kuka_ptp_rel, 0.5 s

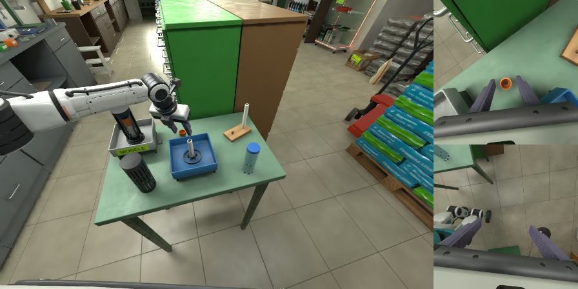R joints 45 116 -23 123 -60 100 -159, 251 -435 1111, 0 0 -100, 0 -100 0, 128. L joints 85 31 -95 77 76 -65 37, 633 170 888, 34 -7 -94, -20 -98 0, 56. Torso joints 377. Base. Camera 149 3 1345, 67 3 -74, 4 -100 0

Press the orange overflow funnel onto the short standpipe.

L: PTP_REL {A1 -0.42, A2 -0.46, A3 -1.10, A4 -0.73, A5 -0.09, A6 1.16, A7 0.61}
L: GRIP(18.8)
